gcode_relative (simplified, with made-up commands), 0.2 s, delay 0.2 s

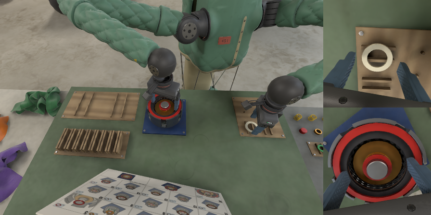R 459 -457 102, 0 0 -100, -62 -79 0, 93. L 617 -120 42, 0 0 -100, -88 48 0, 69. Camera 839 -536 629, -56 10 -82, 24 97 -5

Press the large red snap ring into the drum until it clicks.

T1 G91 G1 X0.2 Y0.2 Z0.3 A0.0 B0.0 C0.0 S110.0
